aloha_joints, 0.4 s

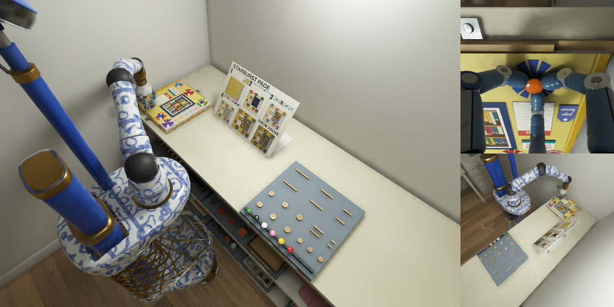R joints -67 58 -13 62 12 61 -5, 356 524 20, 1 0 -100, 50 86 0, 17, tips 0 -21 132, 12 7 132, -12 8 133. Torso joints 489. Base. Camera -68 -586 983, 42 45 -79, 73 -69 0
[-1.171, 1.010, -0.219, 1.090, 0.205, 1.063, -0.093, 0.12, 0.000, -0.021, 0.132, 0.012, 0.007, 0.132, -0.012, 0.008, 0.133, 0.489, 0.000, 0.000, 0.000]

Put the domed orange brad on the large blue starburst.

[-1.171, 1.008, -0.219, 1.095, 0.205, 1.060, -0.093, 0.10, 0.000, -0.020, 0.132, 0.011, 0.007, 0.132, -0.011, 0.007, 0.133, 0.489, 0.000, 0.000, 0.000]
